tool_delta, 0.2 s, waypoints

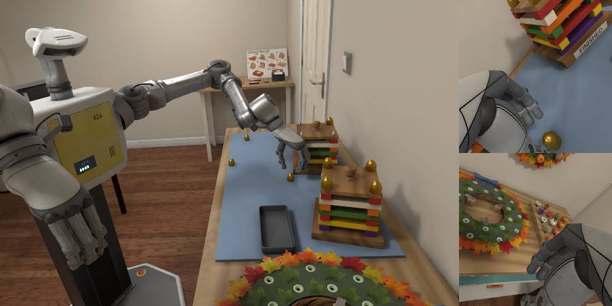R -249 298 351, 0 100 0, 79 0 -61, 30, tips 15 28 134, 25 73 135, 7 74 135, -11 74 132. L 176 495 920, 0 100 0, -84 0 54, 36, tips 14 -25 134, 25 -77 135, 7 -77 136, -12 -77 132. Base. Camera 558, -3 42 91, 100 8 0

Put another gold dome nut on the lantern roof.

R500500500500500500501t500500500i500500500 L500500516500500500499t500500500m500500500r500501500 B500500500
